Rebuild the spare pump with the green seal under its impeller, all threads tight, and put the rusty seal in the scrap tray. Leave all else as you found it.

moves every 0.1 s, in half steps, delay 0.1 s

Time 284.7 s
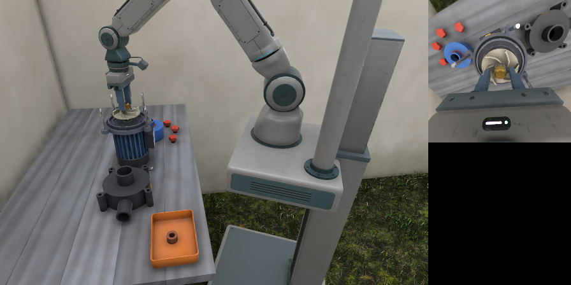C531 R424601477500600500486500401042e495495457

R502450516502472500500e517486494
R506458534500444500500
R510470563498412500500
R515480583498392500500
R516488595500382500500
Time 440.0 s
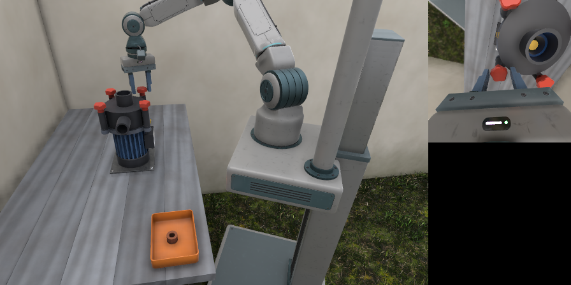C531 R434596496500600500424500435047e517511513

R500500500500372500500
R500500500500402500500
R500500500500450500480
R500500500
hold
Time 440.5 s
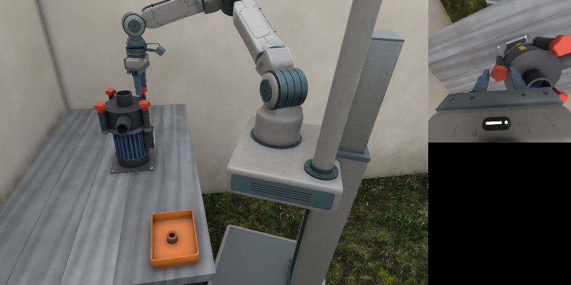C531 R434596496501600500492500400036e517517518

hold
hold
R500500500500532500500
R500500500500580500500e500478482
R500500500500616500500
R500502498500626500500
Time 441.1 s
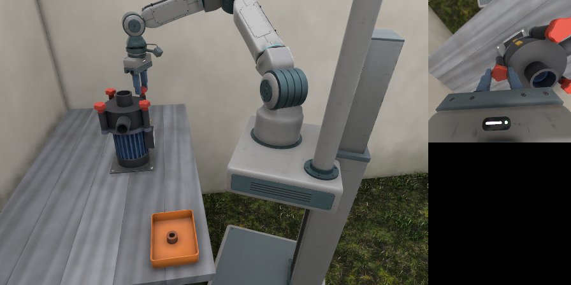C531 R434596496500600500449500414036e517513515

R500502498500628500500
R500502498500630500500e493464461
R500502498500630500500
R500502498498630500500
R500502498498630498500
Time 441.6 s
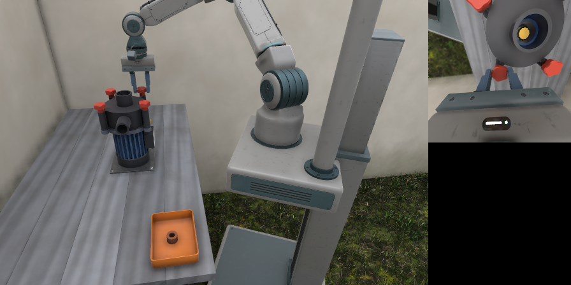C531 R435596496500600500400500509036e516504504

R498502498500630498500
R498502498500630498500e489478460
R498504498500628498500
R498504498500628498500
R498504498498630498500
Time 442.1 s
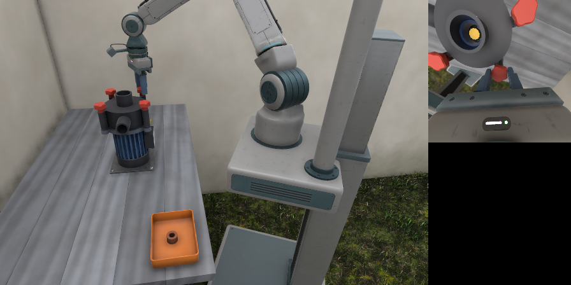C531 R435596496500600500465500594036e513497493

R498504498498630498500e488488466
R498504498498630498500
R496504499498630500500
R496504499498630500500
R496504501498628500500e487494472
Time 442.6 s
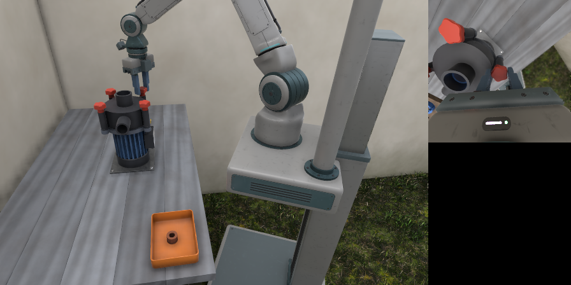C531 R435595496500600501570500572036e510494483

R498504500498628500500
R498504500500630500500
R498504500500630500500
R498504500500630500500e488498476
R498504502500630500500
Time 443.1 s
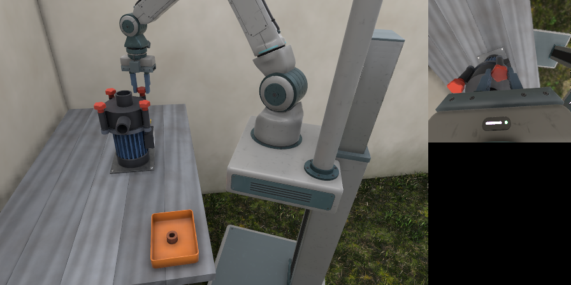C531 R434595496500600501595500468036e507492475

R500506502500630500500
R500506502500630500500
R500506502500630500500
R500506502500628500500
R500506500500598500500
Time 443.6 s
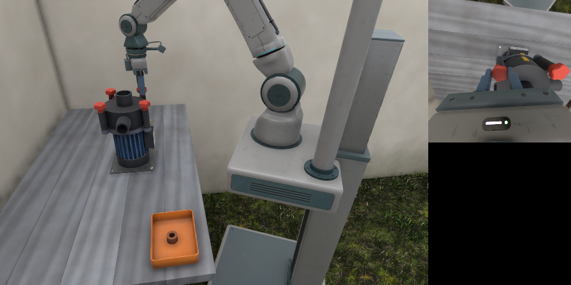C531 R434595496500600500512500401036e504492468

R502506500500550500500
hold
hold
R500500500500500500500
hold
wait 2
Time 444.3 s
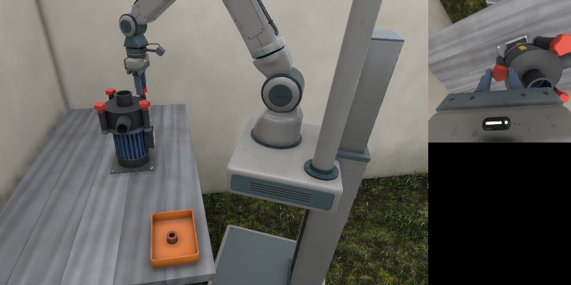C531 R434595496500600500489500401036e503492466

hold
R500500500500500500511
hold
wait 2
R500502500500476500500
R502504500500432500500
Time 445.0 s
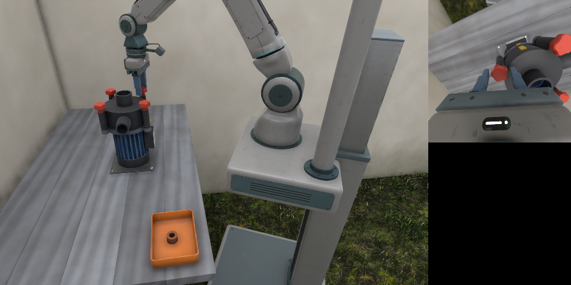C531 R434595496500600500494500400047e503492466

R502504500500394500500
R502502502500378500500
R500500500500376500500
R500500500500376500500
R500500500498378500500e512504534
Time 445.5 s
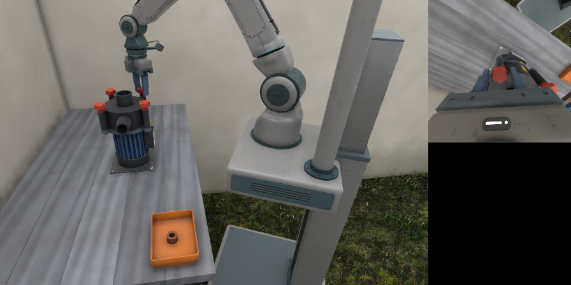C531 R434596496500600501581501441047e506492472

R500500500498378500500
R500500500500378500500
R500500498500376500500
R500500498500376500500
R498498502500376500500e512508536
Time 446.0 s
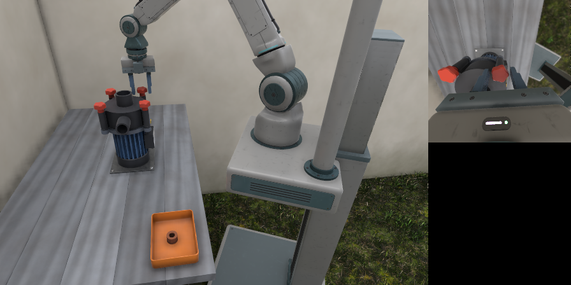C531 R434596496500600500591500543047e508493479

R500498500500378500500
R500500500500378500500
R500500500498376500500
R500500500500376500500
R500500500500376500500
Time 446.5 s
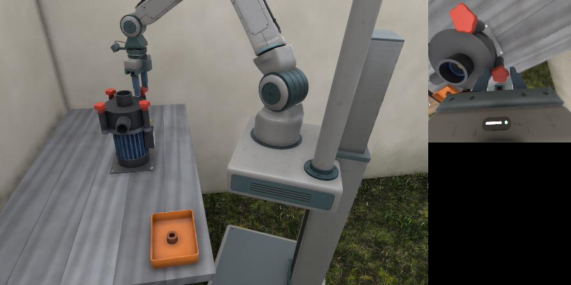C531 R434596496500600500506500600047e511496488

R500500498500378500500e511516540
R500500500500378500500
R500500502500378500500
R500500500500376500500
R500498500498376502500e512526544
